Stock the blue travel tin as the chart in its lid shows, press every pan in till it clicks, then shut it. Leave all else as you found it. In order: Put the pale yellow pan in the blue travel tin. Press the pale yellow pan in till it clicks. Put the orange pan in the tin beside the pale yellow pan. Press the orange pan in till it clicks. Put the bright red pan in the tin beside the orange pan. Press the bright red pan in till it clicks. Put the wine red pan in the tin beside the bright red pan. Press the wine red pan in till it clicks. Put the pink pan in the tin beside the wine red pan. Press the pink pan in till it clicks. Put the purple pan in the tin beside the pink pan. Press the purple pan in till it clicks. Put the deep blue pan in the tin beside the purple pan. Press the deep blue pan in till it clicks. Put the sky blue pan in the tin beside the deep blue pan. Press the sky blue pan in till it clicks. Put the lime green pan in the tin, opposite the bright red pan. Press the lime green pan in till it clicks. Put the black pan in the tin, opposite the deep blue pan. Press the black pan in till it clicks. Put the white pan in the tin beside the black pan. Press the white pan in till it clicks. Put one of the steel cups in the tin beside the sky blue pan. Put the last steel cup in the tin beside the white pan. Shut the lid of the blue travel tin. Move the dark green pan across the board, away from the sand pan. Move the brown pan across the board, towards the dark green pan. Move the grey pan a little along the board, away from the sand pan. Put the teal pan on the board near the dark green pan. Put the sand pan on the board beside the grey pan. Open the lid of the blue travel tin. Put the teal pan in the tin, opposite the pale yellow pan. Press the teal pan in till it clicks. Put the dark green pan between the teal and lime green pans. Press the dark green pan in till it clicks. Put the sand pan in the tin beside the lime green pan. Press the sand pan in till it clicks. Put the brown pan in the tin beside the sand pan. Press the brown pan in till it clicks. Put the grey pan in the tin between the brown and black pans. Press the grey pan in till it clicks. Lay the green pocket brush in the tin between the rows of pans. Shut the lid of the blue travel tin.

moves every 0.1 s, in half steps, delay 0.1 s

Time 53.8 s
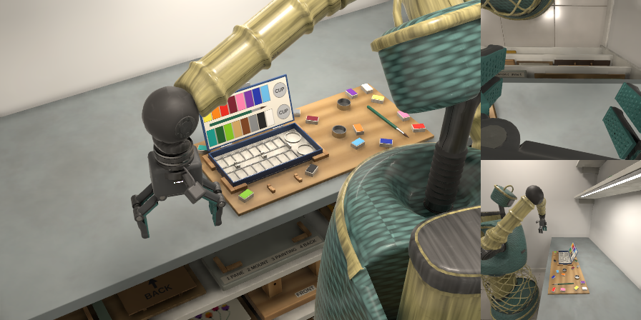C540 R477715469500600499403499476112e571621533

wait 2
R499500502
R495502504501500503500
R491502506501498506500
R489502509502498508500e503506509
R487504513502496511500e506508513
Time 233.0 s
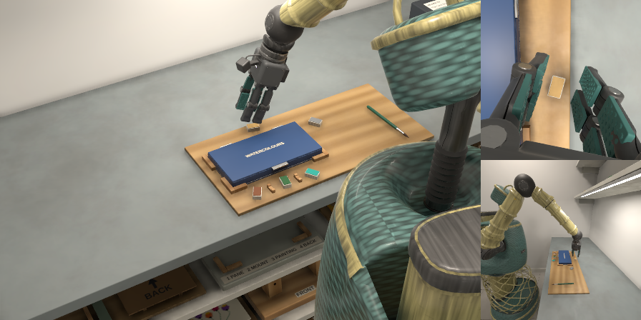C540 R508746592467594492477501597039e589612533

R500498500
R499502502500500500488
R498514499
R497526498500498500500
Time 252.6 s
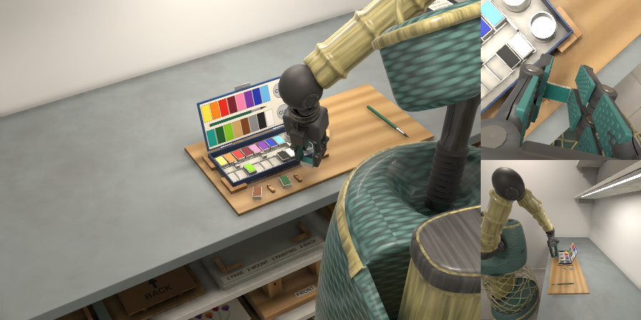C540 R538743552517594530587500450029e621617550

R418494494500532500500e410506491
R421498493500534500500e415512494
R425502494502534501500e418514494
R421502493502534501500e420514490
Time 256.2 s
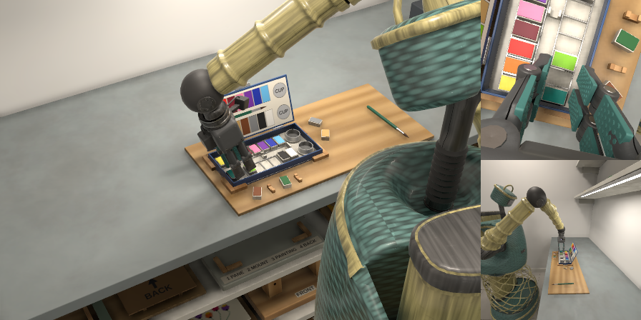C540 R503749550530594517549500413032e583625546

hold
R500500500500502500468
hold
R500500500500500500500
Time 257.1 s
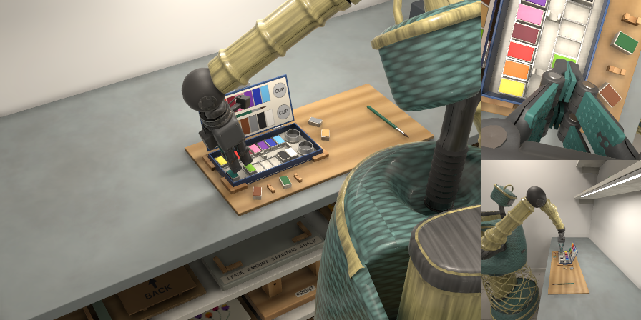C540 R503750550530594517549500413000e582626546

R502524501
R502522501
R502524501
hold
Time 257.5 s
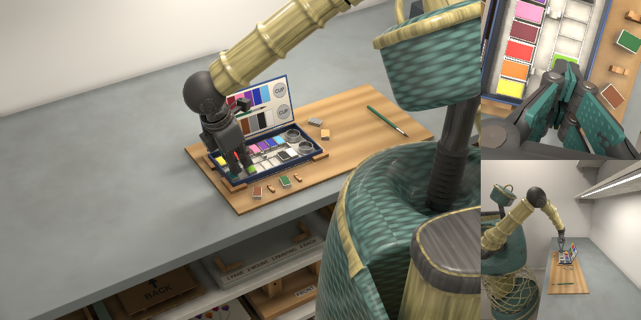C540 R503751550529594517549500413000e582626547

hold
R502508501e498506503
R502492501
R502476501
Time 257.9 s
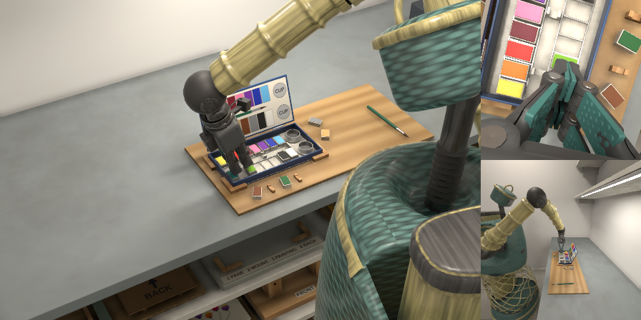C540 R503751550530594517549500413000e583626547

R503462499501500498538
R515462496501502498500
R532470492501506498500
R558478485503512495500e535472490
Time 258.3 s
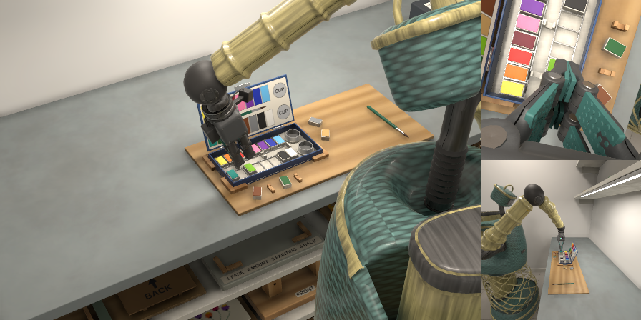C540 R506743549531594517547500412000e587621544

R578486480504518491500e538472487
R585498480502520489500e533472483
R580508481504518491500e526478486
R562516483503512492500
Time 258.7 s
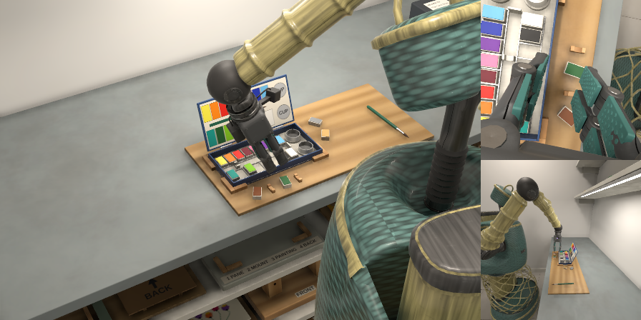C540 R525743544539591515534501406038e595615541

R539522488502508494500
R518516495
hold
hold
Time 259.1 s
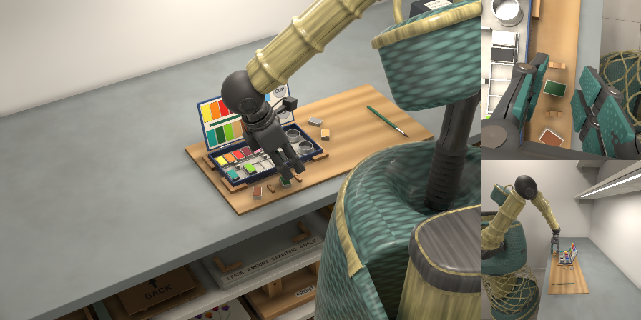C540 R529745543541590514532500405038e595615541

hold
R500514500
R502528501
R502532501
R500526500
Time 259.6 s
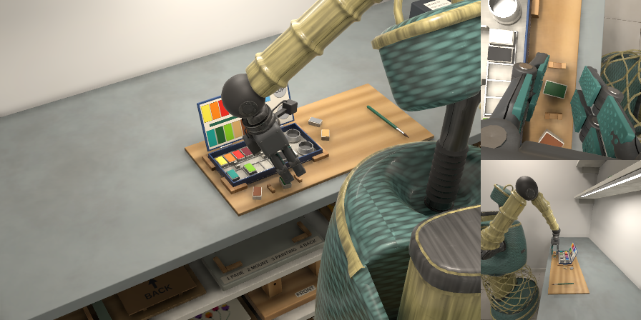C540 R529750543542590514532500405038e592617542

R500516500
R500508500
hold
hold
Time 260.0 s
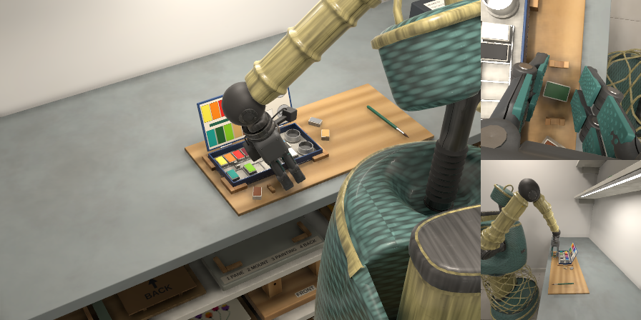C540 R529752543542590514532500405038e591618542

R500500500500500500482
hold
hold
hold
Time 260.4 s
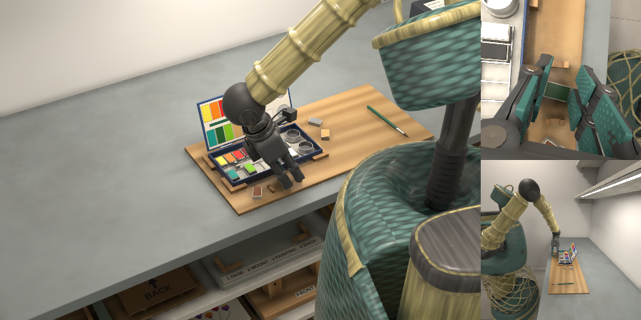C540 R529752543542590514532500405029e591618542

hold
hold
R498492499e507502504
R498484499
R500472500
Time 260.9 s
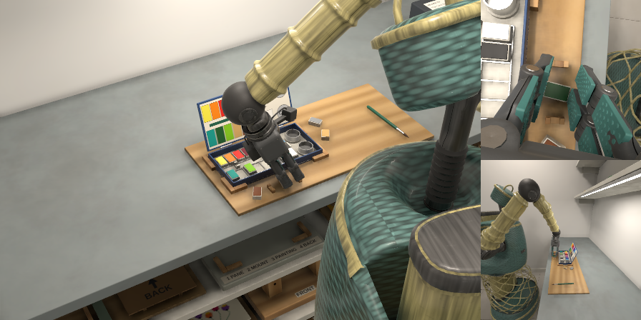C540 R529751543542590514532500405029e592618543

R499464502
R488462504500498500500
R471468507500496500500
R447478515500490500500
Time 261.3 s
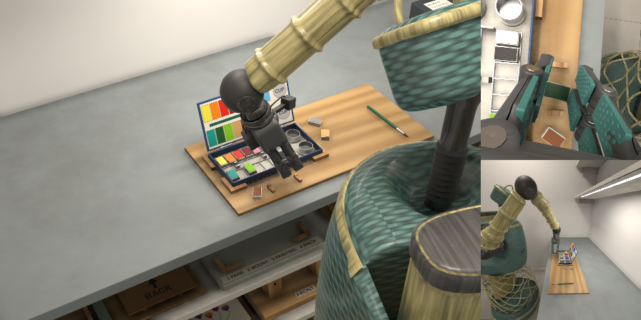C540 R524742545541590515534500406029e594615540

R429488520500484500500e460522507
R421498525500480500500e450530510
R421508525500480500500e445530507
R438518517500486500500e452528504
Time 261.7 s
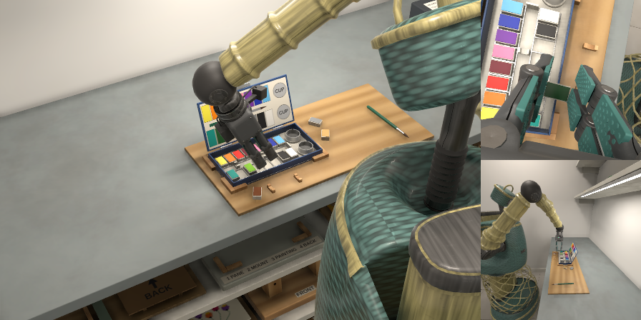C540 R510742549539590519545499411029e584620542

R459522511502492501500e466522504
R483516508502496501500
R496506502
hold
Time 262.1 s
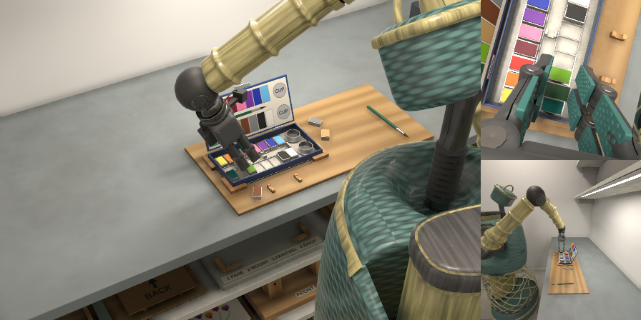C540 R504746551539590521549500413029e579624543

hold
R501510498
R502520497
R501522498500498500500
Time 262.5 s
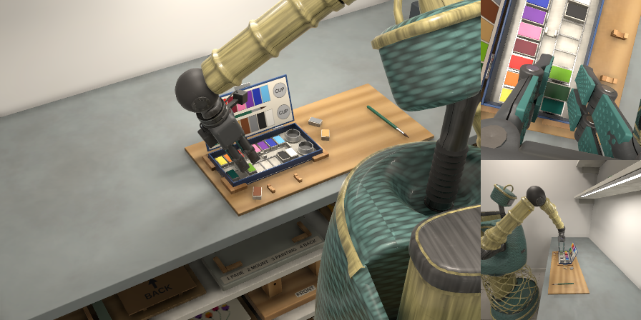C540 R505748551539590522549500413029e578624543

R500518500
R501514498
R501510498
R500506500
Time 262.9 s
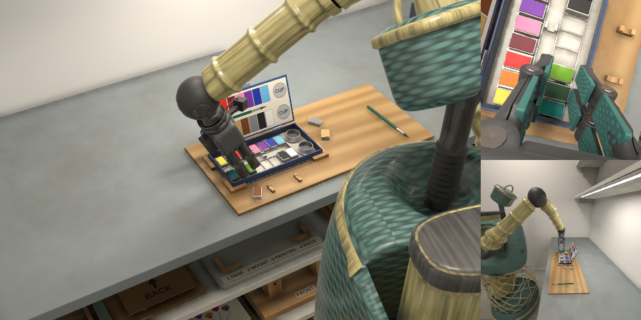C540 R505751551538590522549500413029e577626543

R500504500
hold
hold
R500500500
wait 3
R500500500500500500510
R500500500500500500503
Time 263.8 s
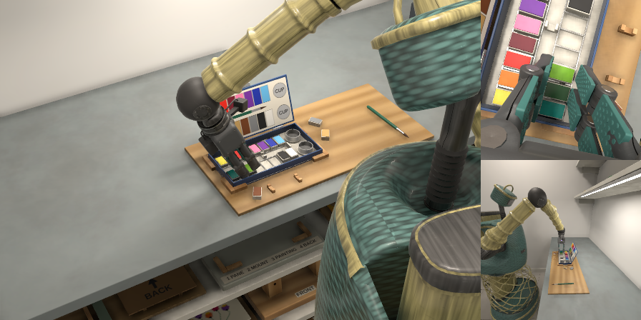C540 R505751551538590522549500413029e577626543

R500498500
R501490498
R504488501
R511490505
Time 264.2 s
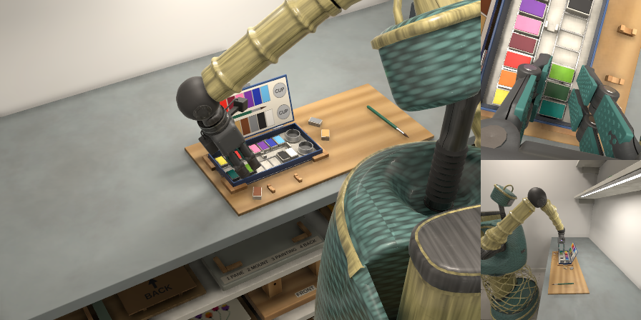C540 R505750551538590522549500413032e578625543

R513494509
R508496506
hold
hold
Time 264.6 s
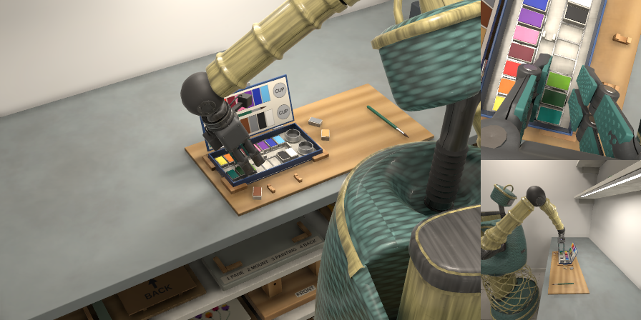C540 R507749552538590522549500413032e580624543

R500500500500500500468
hold
hold
hold
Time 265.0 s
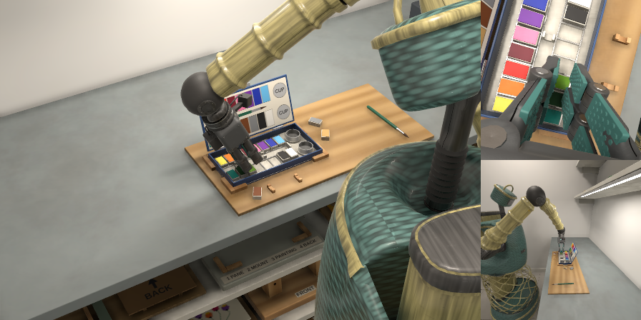C540 R507749552538590522549500413000e580624543

R500504500
R502518501
R502526501
R502522501
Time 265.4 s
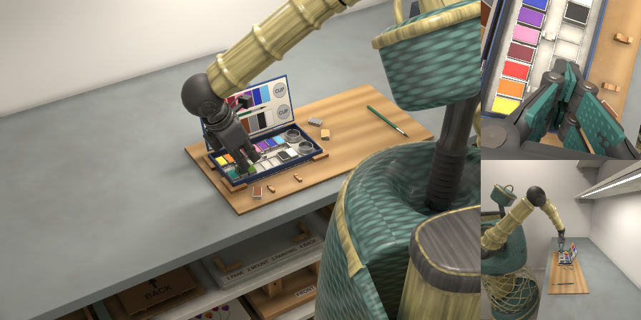C540 R507751552538590522549500413000e579625543

R502524501
hold
hold
R502508501
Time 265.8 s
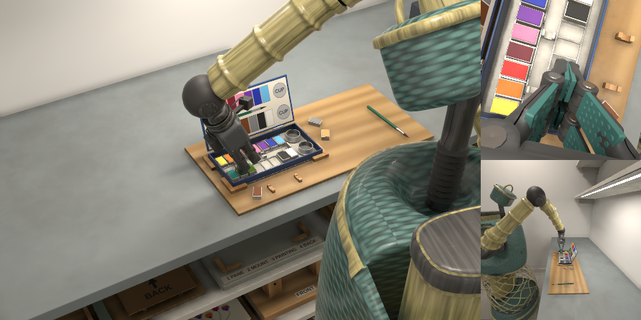C540 R507751552537590522549500413000e579625544

R503492502e506498502
R503474502e513492499
R505458503500502500538e521482494
R523460515500508500500e536480500
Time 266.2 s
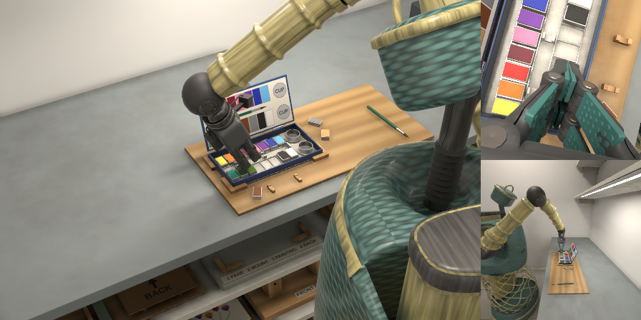C540 R508747552538590522549500413000e582623543

R548472532499514502500e556482510
R572484550498522503500e572486521
R585490556499528504500e582490525
R588496558498534506500
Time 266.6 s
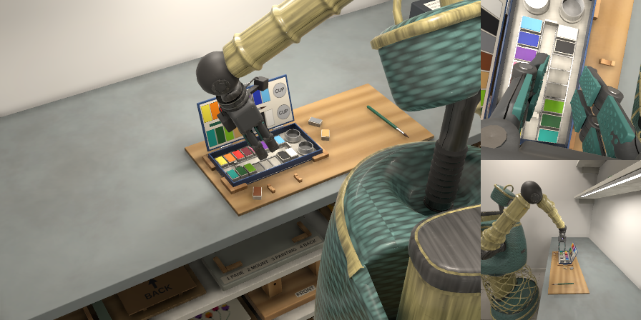C540 R522741562539591515535500406038e597620547

R587500560498536506500
R587500560498536506500
R586500559499536504500e583502519
R586502559499532504500e581506520
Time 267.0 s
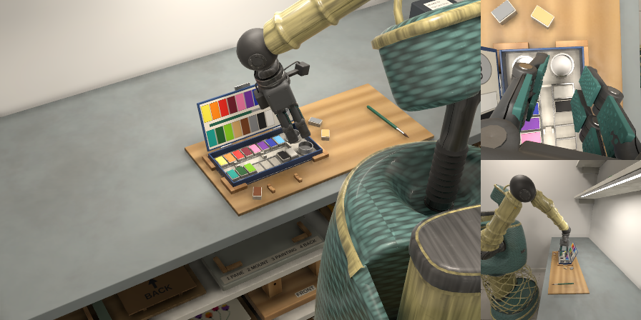C540 R541742575536593503508500400038e615619551

R582508557499528504500e574506515
R565518543501522503500e552510513
R542526528502514501500e528512512
R520518513
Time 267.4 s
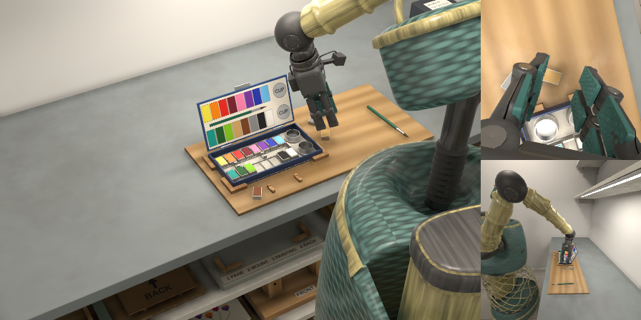C540 R554745584534594497492499400038e628621555

hold
hold
R498500499
hold
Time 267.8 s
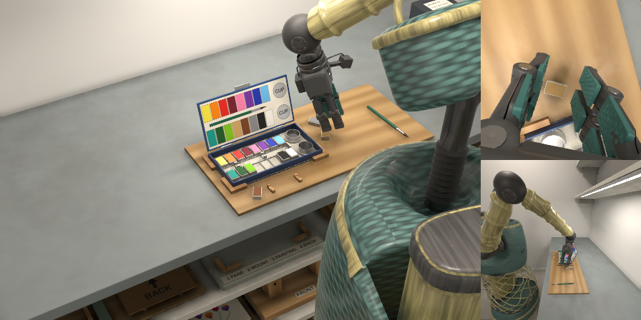C540 R556746585534594497491500400038e628621555

hold
R498514499
R498528499500502500500
R498532499
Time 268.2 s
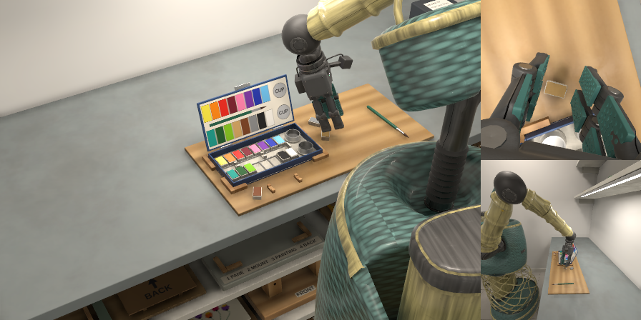C540 R556749585534594497490500400038e626622556

R500526500
R501516498
R498508499
hold
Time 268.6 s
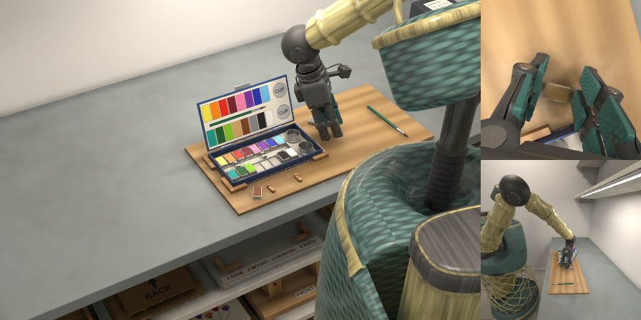C540 R556753585534594496490500400038e625624557

hold
R500498500500500500482
hold
R500500500
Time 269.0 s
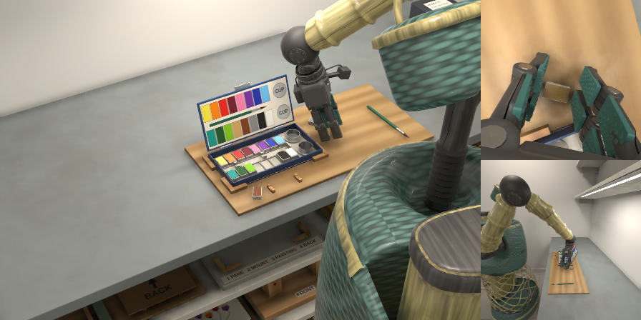C540 R556753585534594497490500400029e625624557

hold
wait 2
R500494500
R500484500
R498470499e514490493
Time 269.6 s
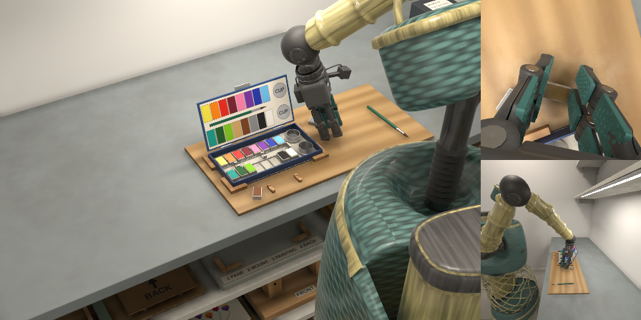C540 R556752585534594497490500400029e625623556

R498462496500498500500e514488490
R484462487500494500500e502484487
R466464475500488500500e486486486
R443474462500478500500e464488486
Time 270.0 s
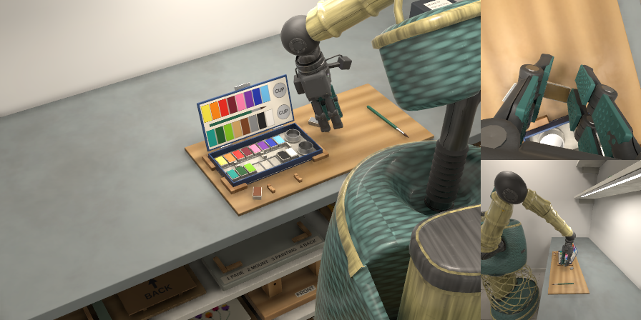C540 R553744583534594498493500400029e626620554

R429486451498470499500e448492487
R424494448500468500500e443496489
R424498448500466500500e443500491
R426500449500464500500e445502492
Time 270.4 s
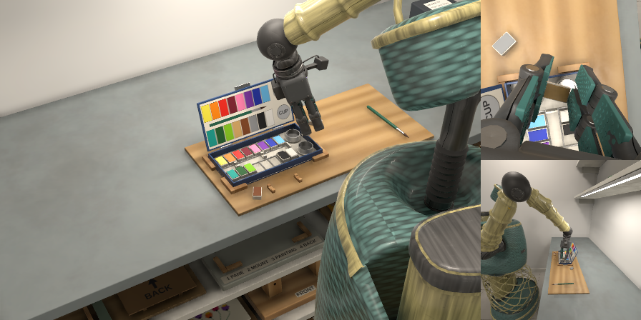C540 R538741573534594506515500401029e614619551

R427502451500464500500e445504492
R426506449499466502500e442506490
R426510449499470502500e439508491
R441518459500478500500e446512495
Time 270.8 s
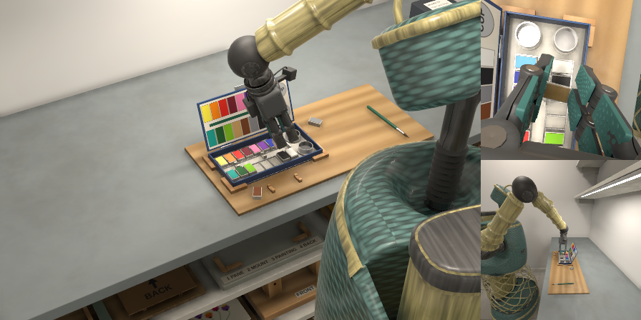C540 R522742562531594514541500409029e600620549

R459524471500486500500
R481518485499492502500
R495506497
hold
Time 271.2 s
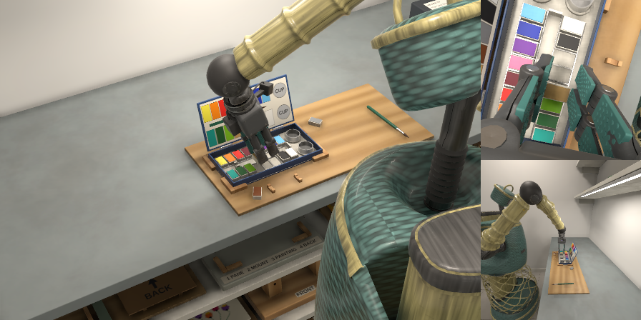C540 R515746557530594517549500413029e595622548

hold
R501510498
R501520498
R500522500
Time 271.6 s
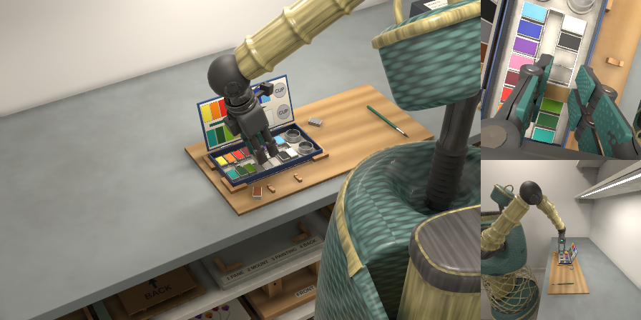C540 R515748557530594517549500413029e594623549

R500518500
R501514498
R501510498
R500506500
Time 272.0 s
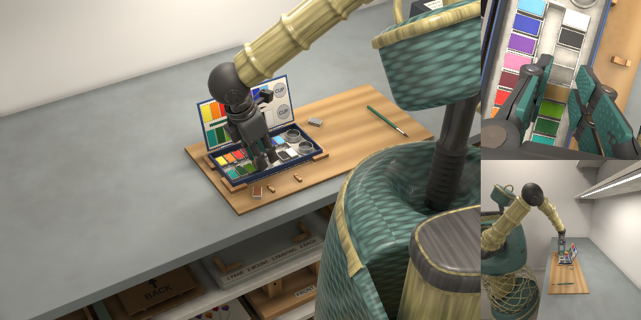C540 R515751557530594517549500413029e592624549

R500504500
hold
hold
R500502500500500500510
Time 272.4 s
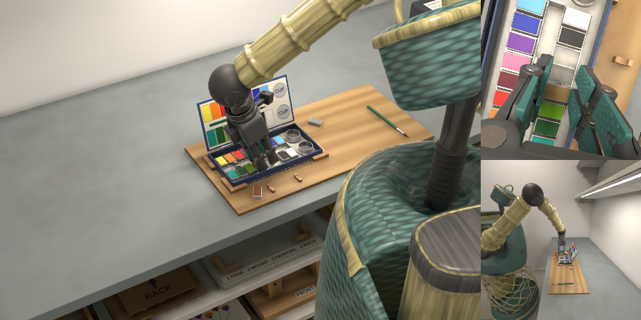C540 R515752557530594517549500413029e592624549

R500502500500500500503
R500498500
R501488498
R503486502
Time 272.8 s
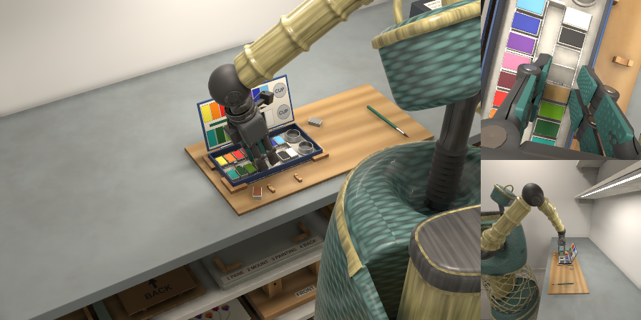C540 R515751557530594517549500413032e593623549

R511490505
R513494506
hold
hold
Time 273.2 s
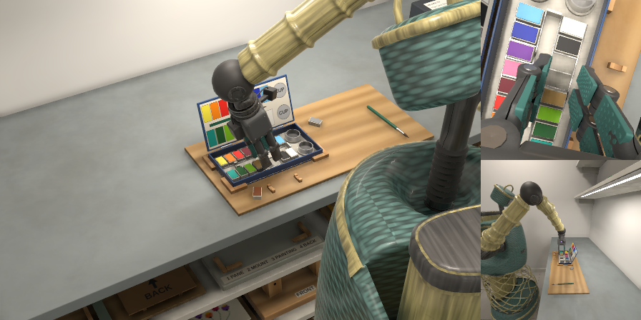C540 R517749558530594517549500413032e595622549

R499500502500500500468
hold
hold
hold
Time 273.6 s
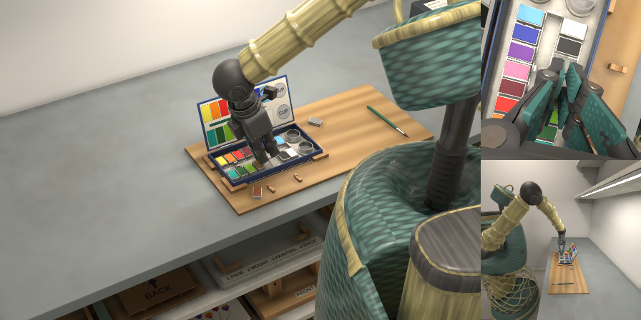C540 R517749558529594517549500413000e595622549

R499502497
R501512498e497510508
R502524501
R501524503
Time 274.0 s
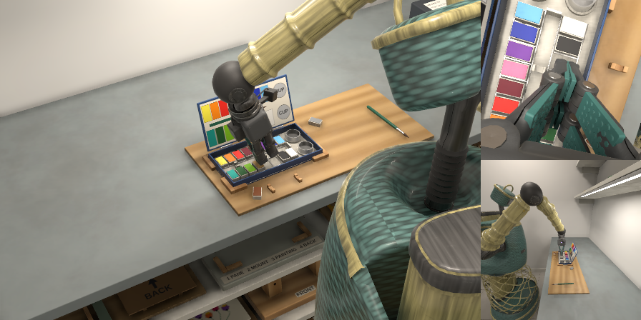C540 R517751557529594517549500413000e595624550

R501524503
hold
hold
R501508503
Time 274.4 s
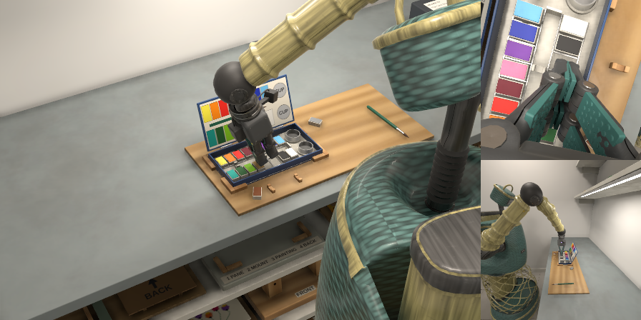C540 R517751557529594516549500413000e595624551

R501492503
R501474503
R501460498501502498538e515484491
R499462487500506500500
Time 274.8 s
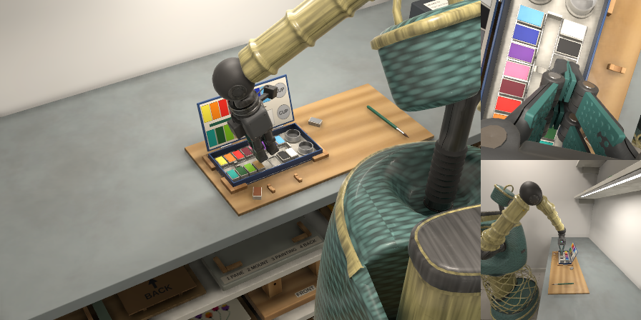C540 R517746558530594517549500413000e597622549

R495472478500512500500
R495482468500520500500
R493490460500528500500
R494494455500532500500
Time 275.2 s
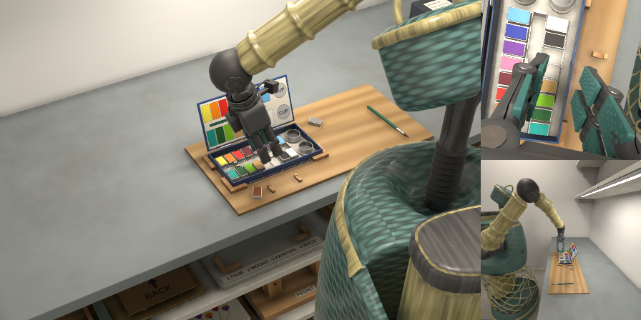C540 R516742551532594512536500407038e596618545

R493498452500534500500e481492482
R493500452500536500500e482494488
R494504455498534499500e481494485
R493506460498530499500e481496485
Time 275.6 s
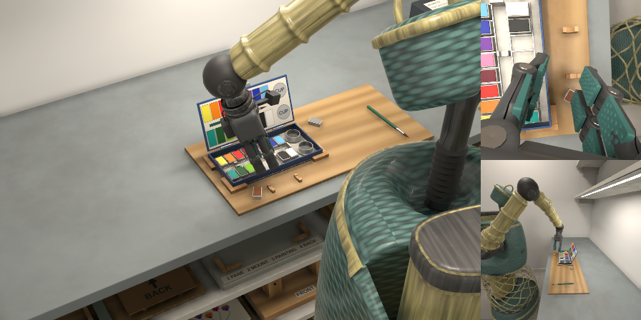C540 R515742541534594504511500401038e591616541

R494510462500526500500e483498489
R495516468500522500500
R495522478499516502500
R498516489
